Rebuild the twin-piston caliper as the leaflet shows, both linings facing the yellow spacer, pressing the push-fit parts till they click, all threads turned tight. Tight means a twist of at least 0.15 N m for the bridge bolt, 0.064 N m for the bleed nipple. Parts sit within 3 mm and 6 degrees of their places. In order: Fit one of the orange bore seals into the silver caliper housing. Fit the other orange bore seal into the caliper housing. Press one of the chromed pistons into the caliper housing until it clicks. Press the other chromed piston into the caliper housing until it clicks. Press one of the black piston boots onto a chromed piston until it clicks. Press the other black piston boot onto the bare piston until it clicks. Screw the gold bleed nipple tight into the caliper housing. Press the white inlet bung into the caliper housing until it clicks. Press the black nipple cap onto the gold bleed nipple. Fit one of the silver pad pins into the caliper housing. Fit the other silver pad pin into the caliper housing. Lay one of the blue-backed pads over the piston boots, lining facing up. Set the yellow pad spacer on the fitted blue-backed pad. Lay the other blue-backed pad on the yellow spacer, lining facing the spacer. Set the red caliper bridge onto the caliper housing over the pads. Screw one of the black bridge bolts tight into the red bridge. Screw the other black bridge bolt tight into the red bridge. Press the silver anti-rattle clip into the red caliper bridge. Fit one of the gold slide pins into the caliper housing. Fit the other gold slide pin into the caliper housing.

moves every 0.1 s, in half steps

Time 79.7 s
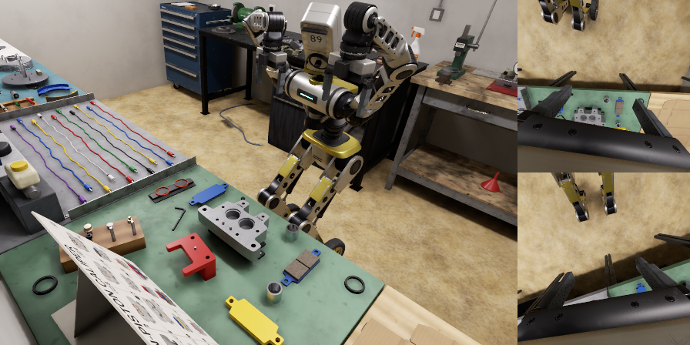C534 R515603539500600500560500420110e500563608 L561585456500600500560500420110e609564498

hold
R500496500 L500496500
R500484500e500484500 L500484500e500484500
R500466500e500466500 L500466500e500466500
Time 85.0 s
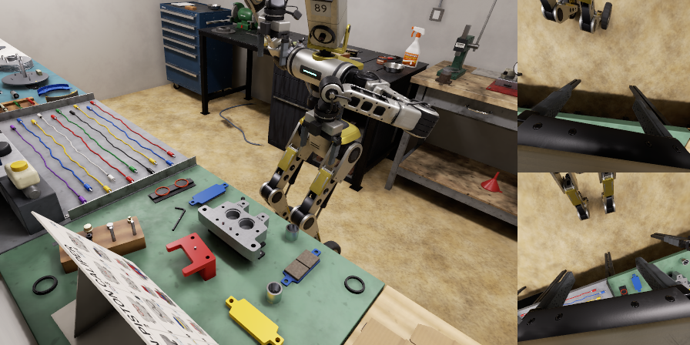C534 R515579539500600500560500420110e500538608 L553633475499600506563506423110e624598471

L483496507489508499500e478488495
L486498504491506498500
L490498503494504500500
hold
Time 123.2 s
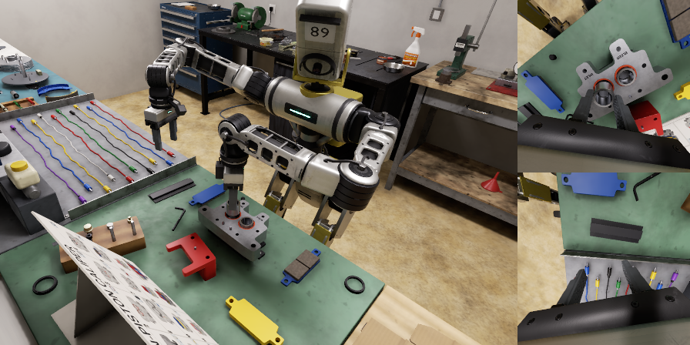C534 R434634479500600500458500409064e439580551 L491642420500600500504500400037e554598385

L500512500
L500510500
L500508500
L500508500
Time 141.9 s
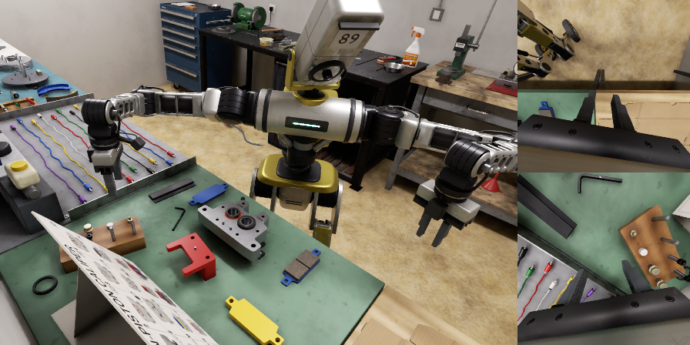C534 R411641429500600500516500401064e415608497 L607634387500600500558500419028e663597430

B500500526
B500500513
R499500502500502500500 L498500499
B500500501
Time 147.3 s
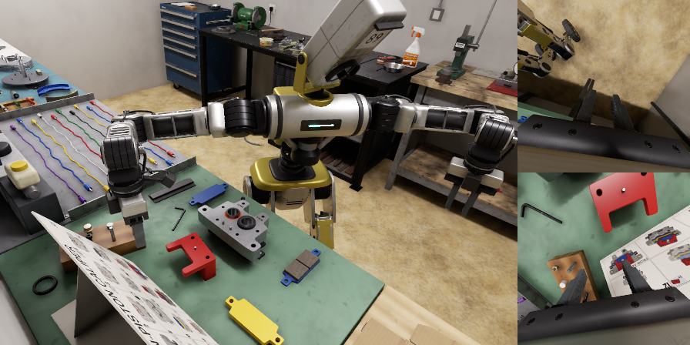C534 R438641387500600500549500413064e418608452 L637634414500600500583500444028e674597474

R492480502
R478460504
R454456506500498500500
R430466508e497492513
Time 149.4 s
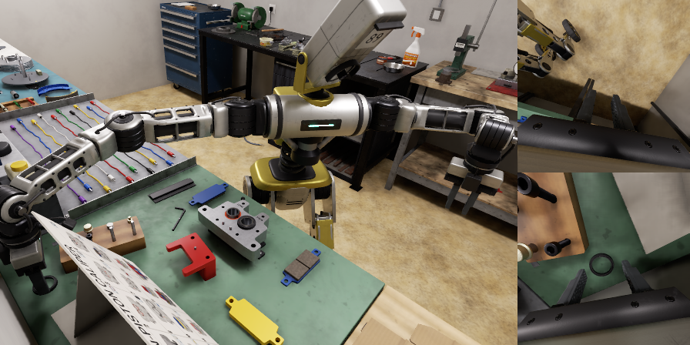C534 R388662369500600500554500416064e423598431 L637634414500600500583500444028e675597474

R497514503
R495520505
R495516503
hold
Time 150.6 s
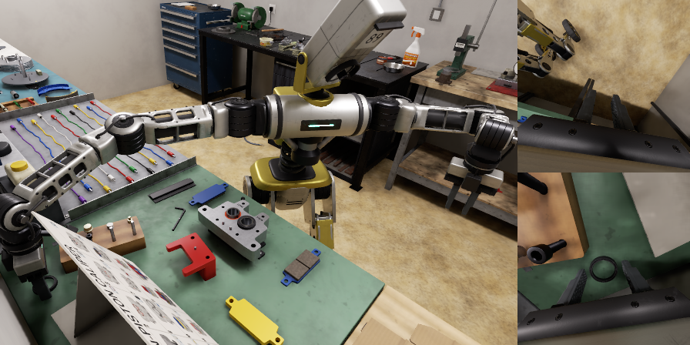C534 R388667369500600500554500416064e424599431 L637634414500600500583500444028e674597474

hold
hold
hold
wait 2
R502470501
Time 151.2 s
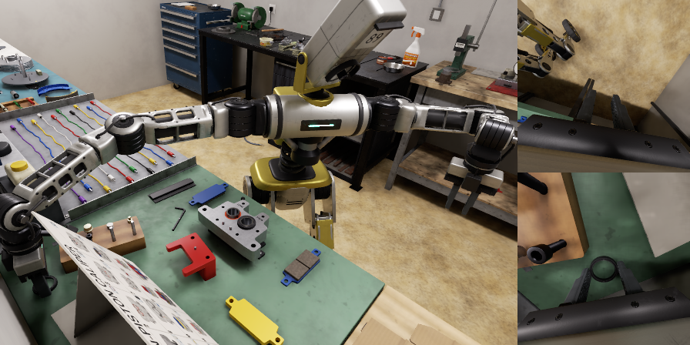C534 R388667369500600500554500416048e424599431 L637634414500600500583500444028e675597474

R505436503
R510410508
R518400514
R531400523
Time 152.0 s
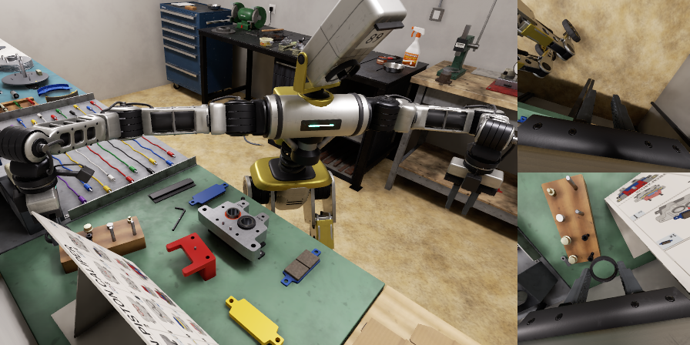C534 R402633379499600500553500415048e419599446 L637634414500600500583500444028e674597474

R592468552
R597484553501502498500
R601494552e495504543
R604500549501502498500
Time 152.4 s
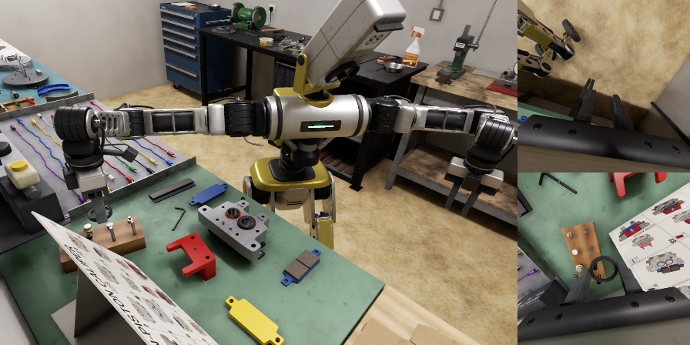C534 R422628390499600499552500414048e418604455 L637634414500600500583500444028e674597474

R605502545
R604502543501502498500e498494517
R606502540e497482511
R609502537
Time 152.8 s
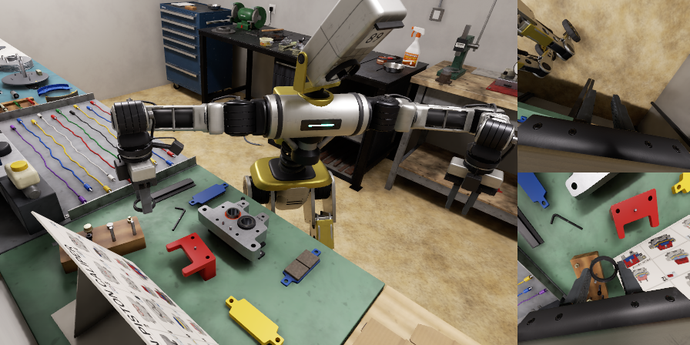C534 R444628399499600499550500414048e417602459 L637634414500600500583500444028e675597474

R611502535501502498500
R610502531
R611504529
R612502526
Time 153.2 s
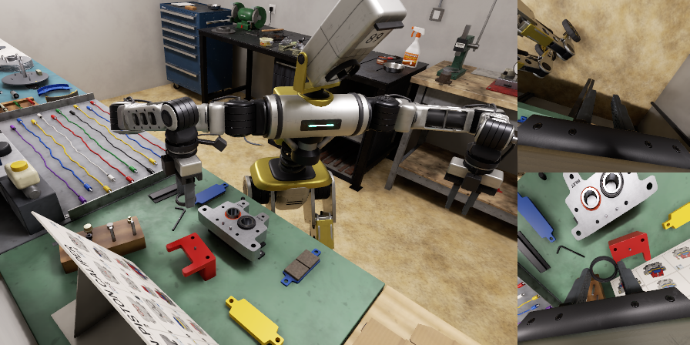C534 R464628404499600499549499413048e418599451 L637634414500600500583500444028e675597474

R614502524503502497500
R615502519
R614502516501502498500e544462391
R615502513
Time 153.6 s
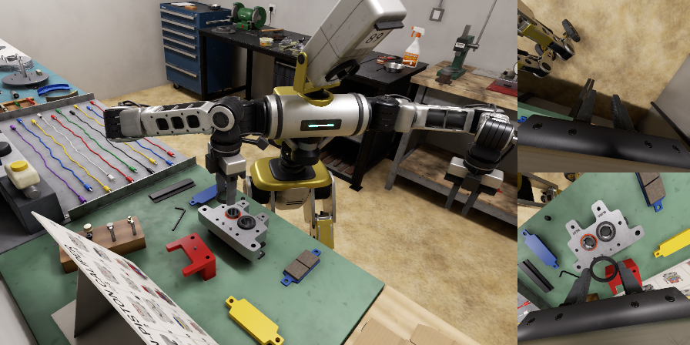C534 R490628409499600499548500412048e424593430 L637634414500600500583500444028e674597474

R615502511502502499500
R616504509
R615502505501502498500e603462403
R615502503501502498500e609462418
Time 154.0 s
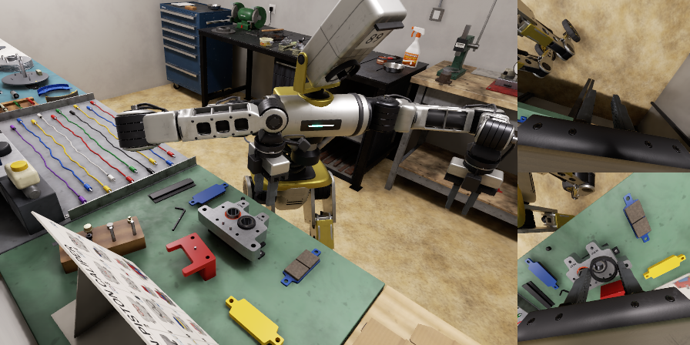C534 R514628410499600499547500412048e443584407 L637634414500600500583500444028e674597474

R616502500
R615504497
R614508493501502498500
R613512491
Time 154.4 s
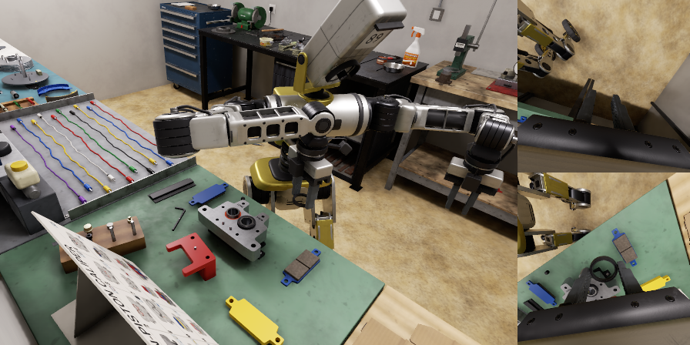C534 R538629409499600499546500411048e468579394 L637634414500600500583500444028e674597474

R612518487502502499500
R608530486502502499500e605502483
R597542485
R570550490
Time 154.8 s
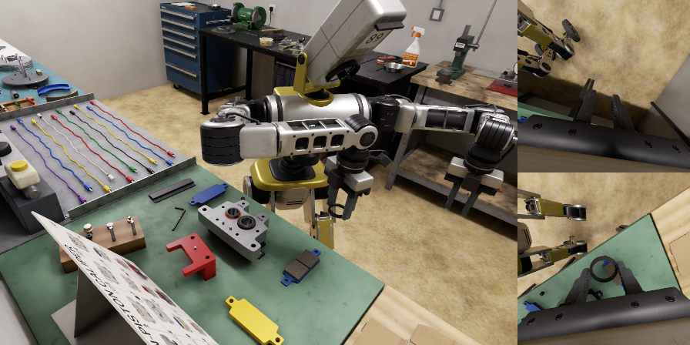C534 R557633406499600500545500411048e490579389 L637634414500600500583500444028e675597474

R542550495501502498500
R520534499
hold
hold
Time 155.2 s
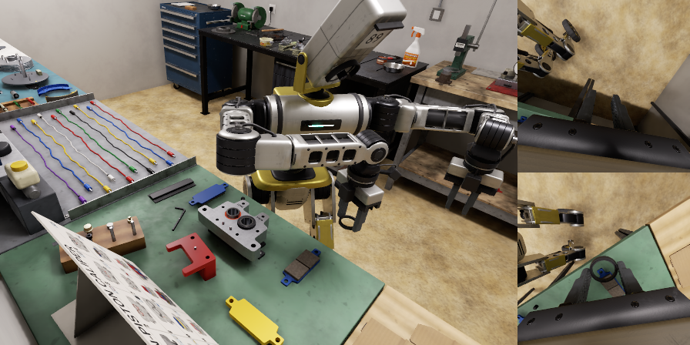C534 R565641405500600500544500410048e495583389 L637634414500600500583500444028e674597474

R500502500
hold
hold
B500500498
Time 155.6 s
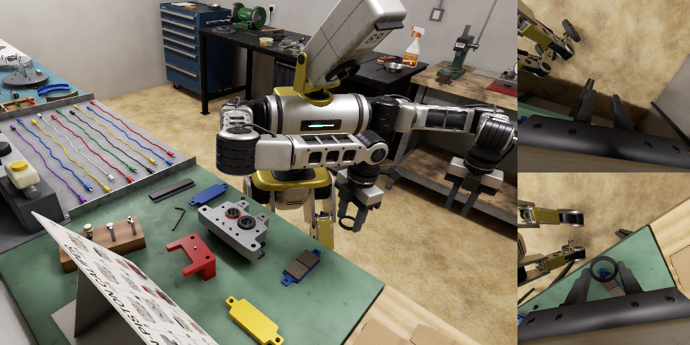C534 R565641405500600500544500410048e495583388 L637634414500600500583500444028e674597474

B500500491
B500500481
B500500470
R498500501 L498500499 B500500460
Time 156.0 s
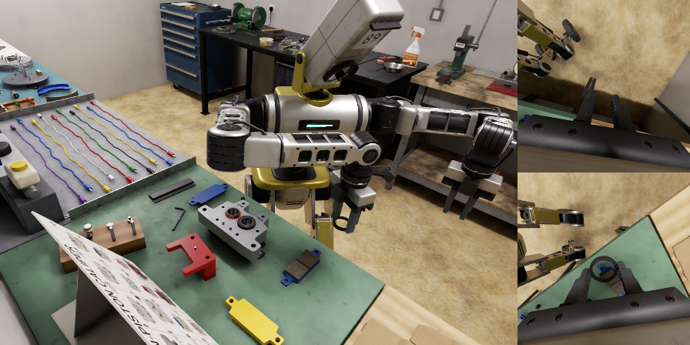C534 R560641403500600500538500408048e490583391 L632634408500600500579500438028e674597467

B500500451
B500500444
B500500437
L499500498 B500500431
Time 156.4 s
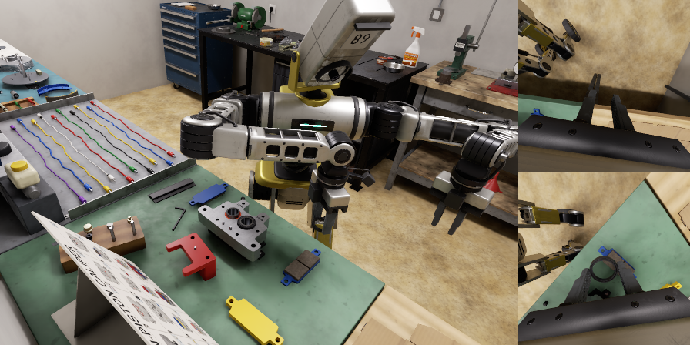C534 R545641402500600500522500402048e475583401 L617634394500600500567500426028e669597446

B500500426
B500500422
R498500501 B500500419
B500500419
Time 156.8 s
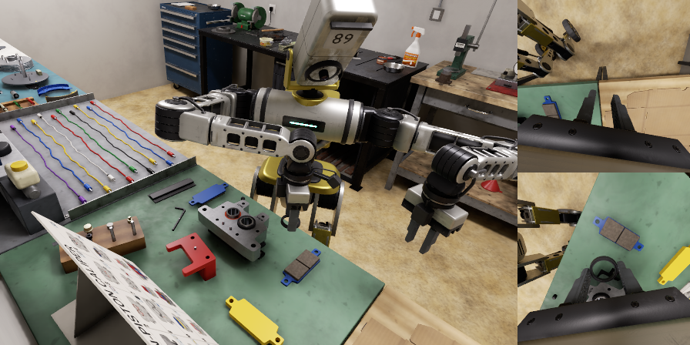C534 R526641404500600500498500400048e458583419 L594634379500600500547500412028e657597418

B500500420
B500500422
B500500424
B500500429
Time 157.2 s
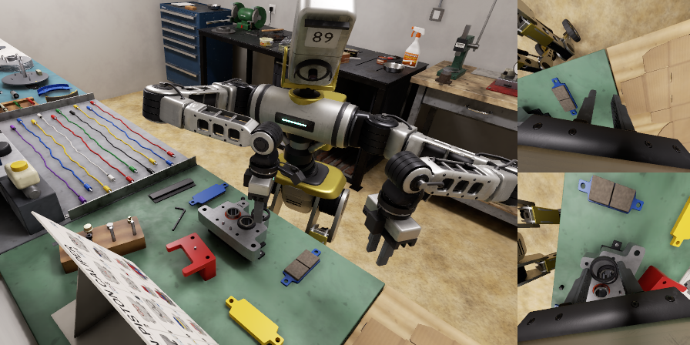C534 R507641410500600500475500403048e445583441 L568634370500600500526500403028e638597393

B500500435
B500500441
B500500449
B500500458
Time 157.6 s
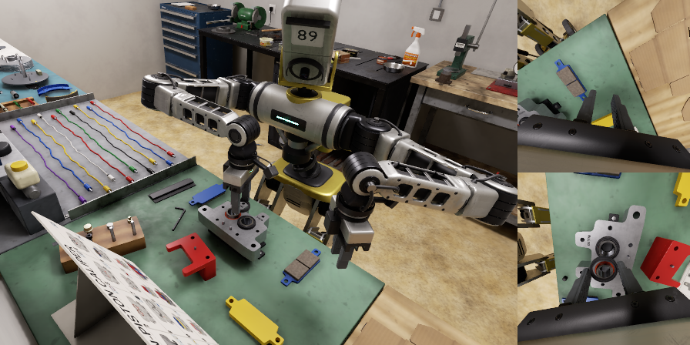C534 R495641417500600500459500409048e439583460 L548634368500600500509500400028e620597378

R501500498 L502500501 B500500467
B500500477
R502500499 L502500499 B500500487
L502500499
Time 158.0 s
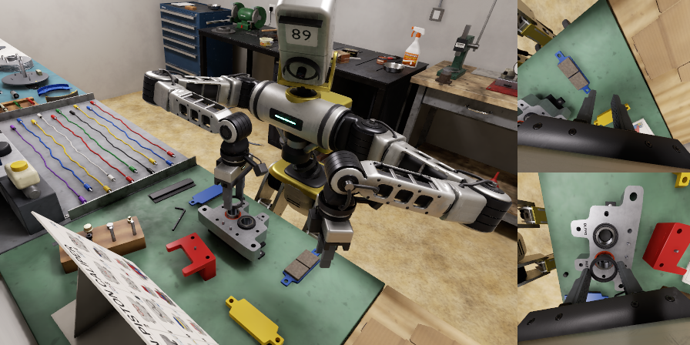C534 R492641420500600500454500411048e437583467 L542634368500600500503500400028e612597372

L502500499
hold
hold
R498504501
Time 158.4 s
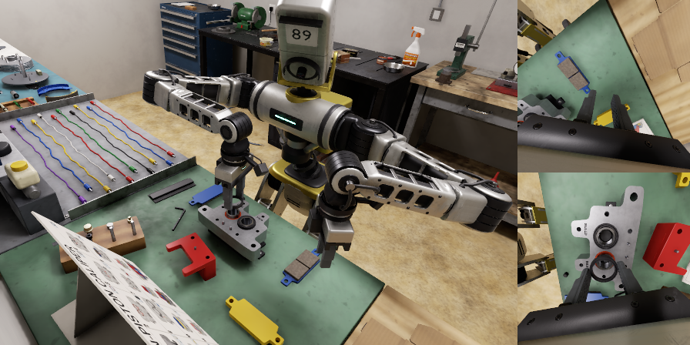C534 R492641420500600500454500411048e437583467 L542634368500600500503500400028e612597372

R497508503
R497518503500502500500
R498526501
R500520500
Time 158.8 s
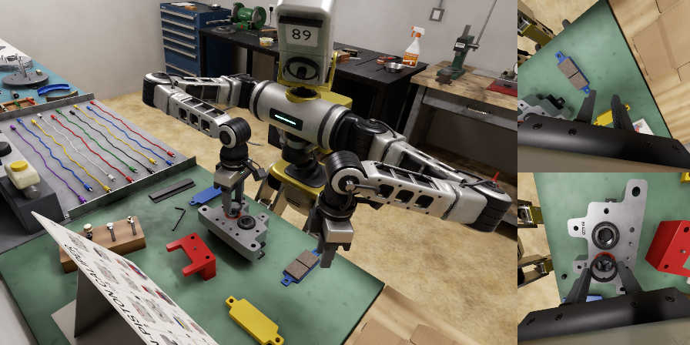C534 R491645420500600500453500412048e437585467 L542634368500600500503500400028e612597372

hold
hold
hold
R499510498
R499518496
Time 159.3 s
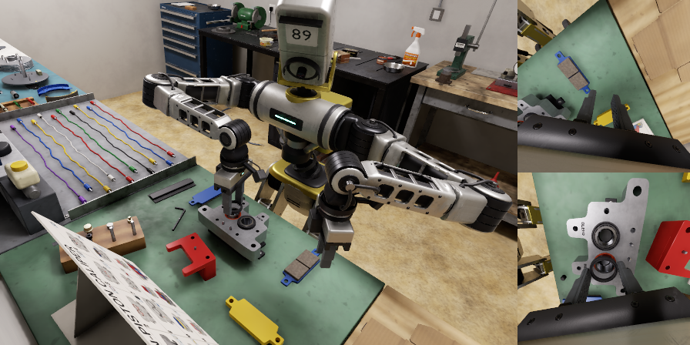C534 R491646420500600500453500412048e437586467 L542634368500600500503500400028e612597372

R499514496
hold
hold
hold
R502506499
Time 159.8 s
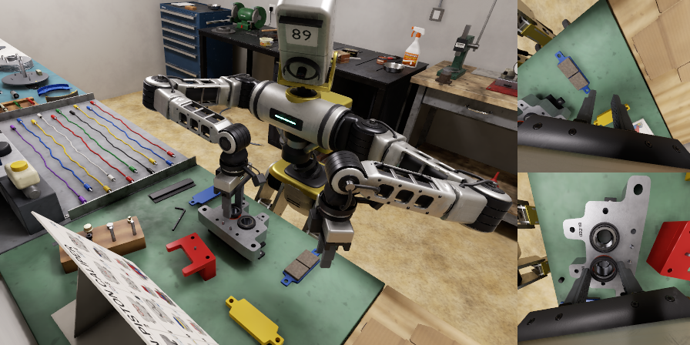C534 R491648420500600500453500412048e437587467 L542634368500600500503500400028e612597372

R502510499
R500512500
R500512500
R500508500
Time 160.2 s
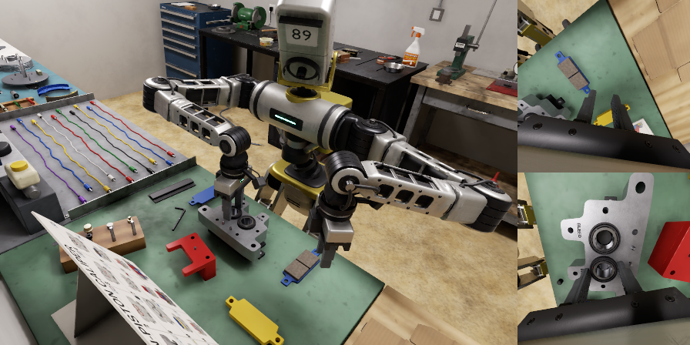C534 R491650420500600500453500412048e437588467 L542634368500600500503500400028e612597372

hold
hold
R500502500500500500510
R500502500500500500509
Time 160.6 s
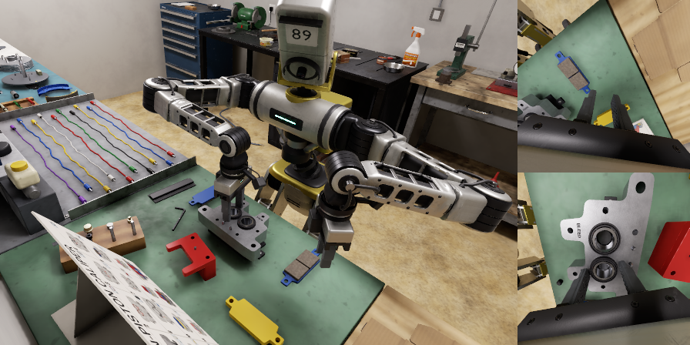C534 R491651420500600500453500412058e437588467 L542634368500600500503500400028e612597372

hold
hold
R500496500
R500486500
R500482500
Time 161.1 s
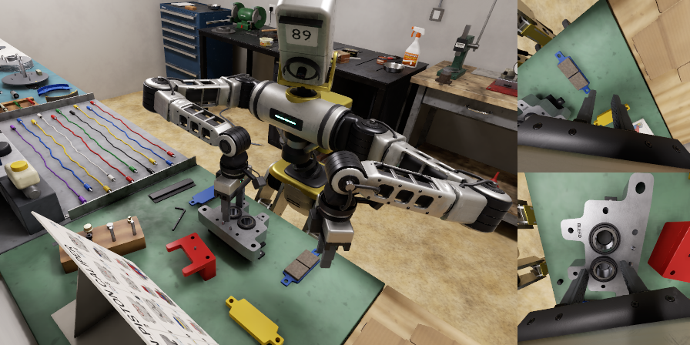C534 R491650420500600500453500412057e437588467 L542634368500600500503500400028e612597372

hold
hold
R500500500500500500483
hold
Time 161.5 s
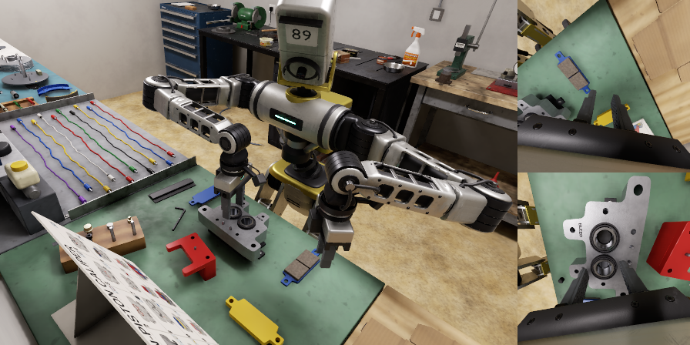C534 R491648420500600500453500412043e437587467 L542634368500600500503500400028e612597372

hold
hold
hold
R500504500
R500508500
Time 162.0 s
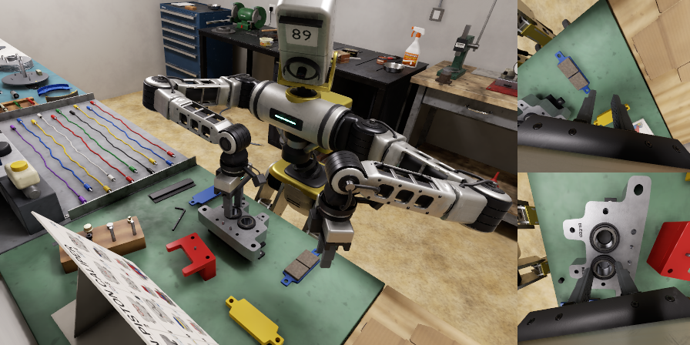C534 R491648420500600500453500412040e437587467 L542634368500600500503500400028e612597372

R500508500
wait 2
R500512500
R500520500
R500528500
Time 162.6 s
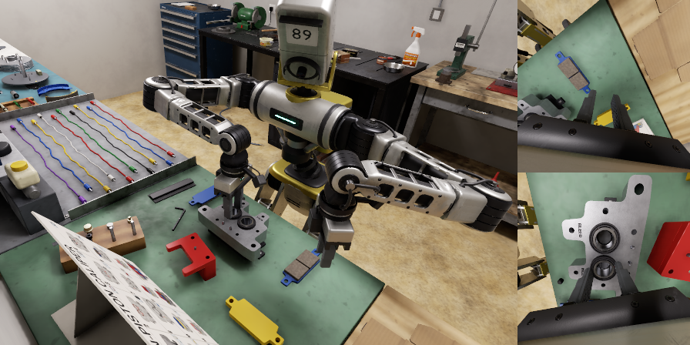C534 R491649420500600499453499412040e437588467 L542634368500600500503500400028e612597372

R500534500
R500536500
R500532500
R500518500
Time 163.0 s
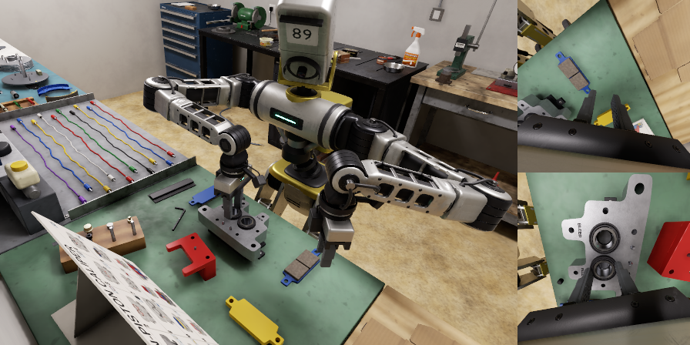C534 R491649420500600500453500412041e437588467 L542634368500600500503500400028e612597372

R500504500
R500502500
hold
hold
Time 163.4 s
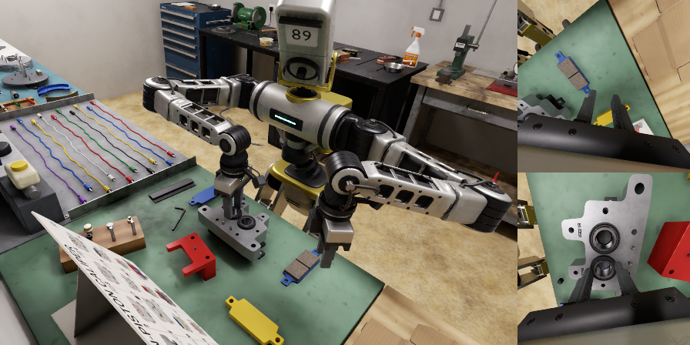C534 R491649420500600500453500412040e437588467 L542634368500600500503500400028e612597372

hold
R489490499500494500500
R473480499500486500500
R441476495500476500500
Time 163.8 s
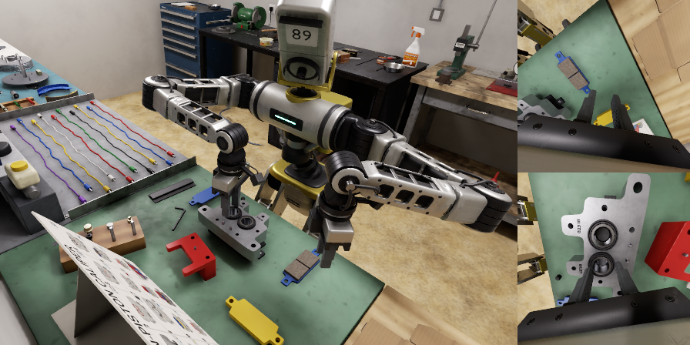C534 R489647420500600500457500409040e436587468 L542634368500600500503500400028e612597372

R415480491500464500500
R400484491500458500500
R397486492500456500500
R394488491500456500500
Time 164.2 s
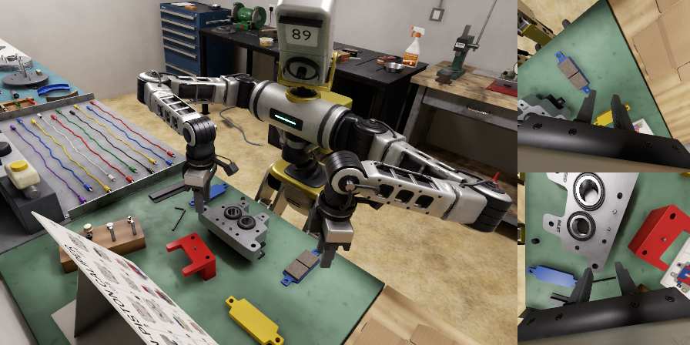C534 R472644418500600500481500402040e429588478 L542634368500600500503500400028e612597372

R394490491500454500486
R394492491500454500500
R394492491500454500500
R394494491501456502500
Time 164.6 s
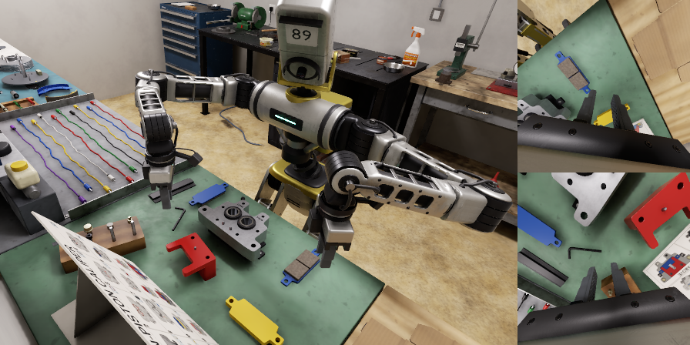C534 R446641416501600500518500402026e426590485 L542634368500600500503500400028e612597372

R396496490501456502500
R407500491498458501500
R422508494498464501500
R451520496501478502500
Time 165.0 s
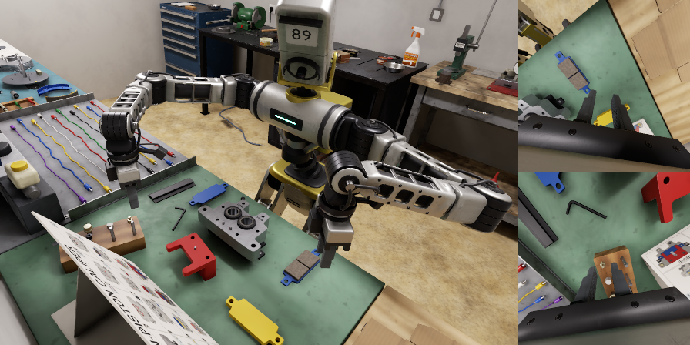C534 R426642414501600500546499411026e425591487 L542634368500600500503500400028e612597372

R481526497501490502500
R498518499
R500508500
R500502500
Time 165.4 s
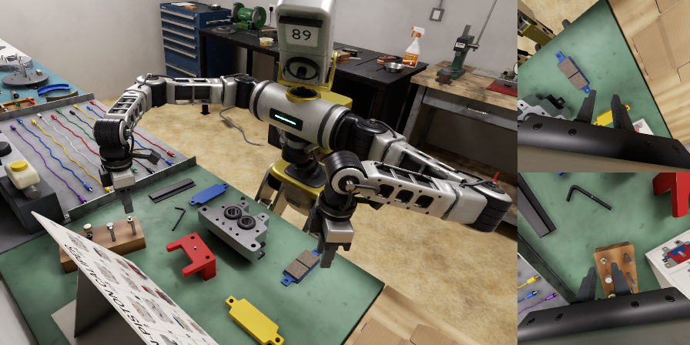C534 R423645414500600500550500413026e425593486 L542634368500600500503500400028e612597372

hold
R500502500
R500512500500502500500
R500524500
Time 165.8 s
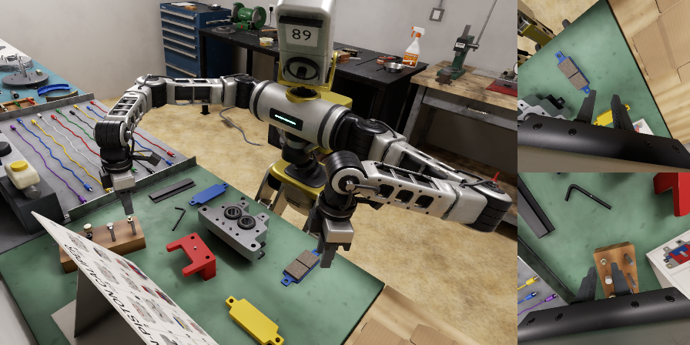C534 R423647414500600500549500413026e425593486 L542634368500600500503500400028e612597372

R500530500500502500500e499506498
R500530500500502500500
R500532500
R500534500
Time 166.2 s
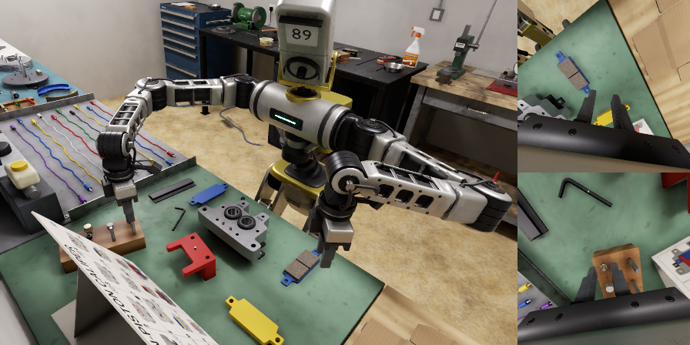C534 R423654414500600500548500412026e425596486 L542634368500600500503500400028e612597372

R500526500
R502516499
hold
R500502500
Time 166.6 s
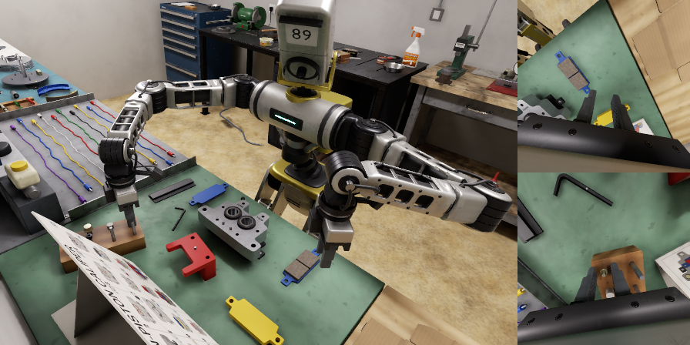C534 R423657414500600500548500412026e425597486 L542634368500600500503500400028e612597372

hold
R500500500500500500481
R500500500
hold
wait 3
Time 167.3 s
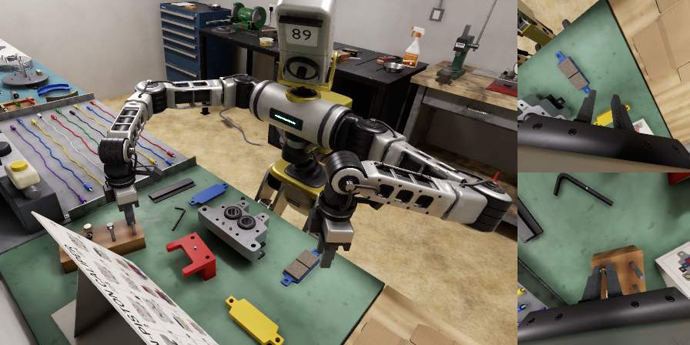C534 R423657414500600500548500412011e425597486 L542634368500600500503500400028e612597372

R500476500
R504452499500498500500
R523452500500486500500
R549466504500470500500
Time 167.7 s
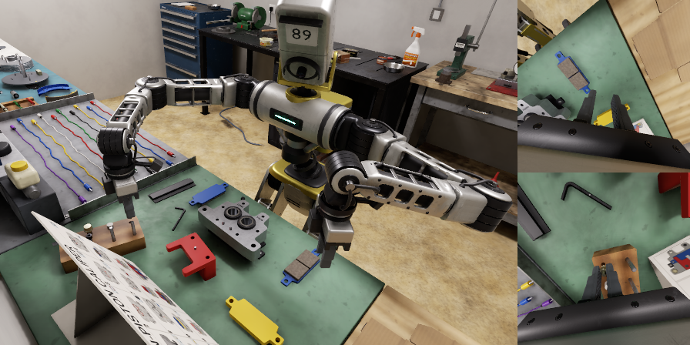C534 R425650414500600500552500414011e425594486 L542634368500600500503500400028e612597372

R576474505500452500500
R599476505500440500500
R611480506500434500500
R611482506502432499500
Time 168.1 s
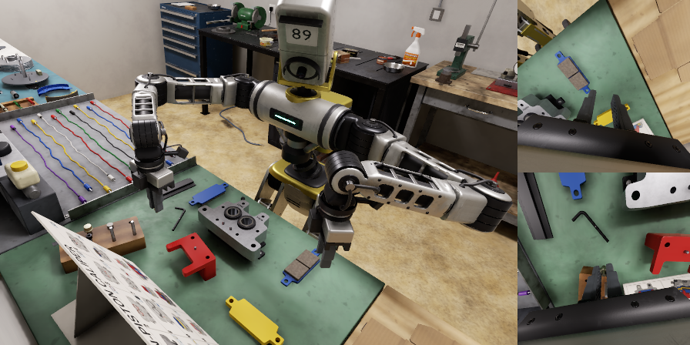C534 R445645415500600500582500443011e426592485 L542634368500600500503500400028e612597372

R611484506501432498500
R611484506499432498500
R611486506500432500500e524484458
R611486506500434500500
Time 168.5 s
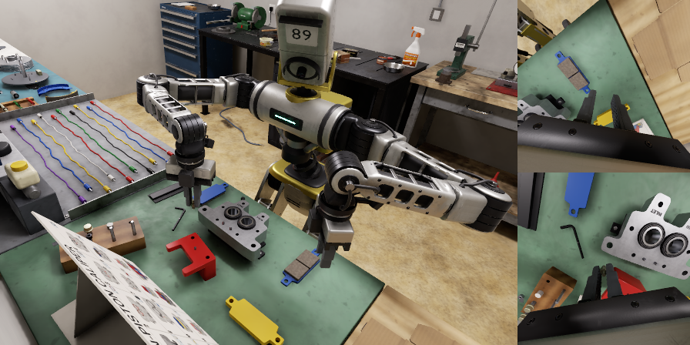C534 R469641416500600500600500490011e430589477 L542634368500600500503500400028e612597372

R613488505501434498500
R611488506501432498500
R612494508500432500500
R611498506500434500500
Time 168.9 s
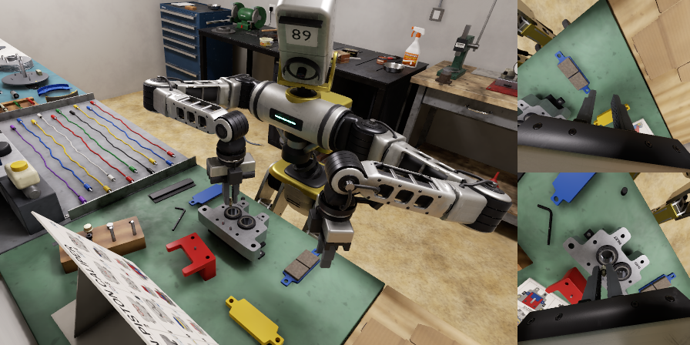C534 R493639418500600501592500540011e438588465 L542634368500600500503500400028e612597372

R602506504500438500500
R590516503499446498500
R557528504499464498500
R523536502499482498500
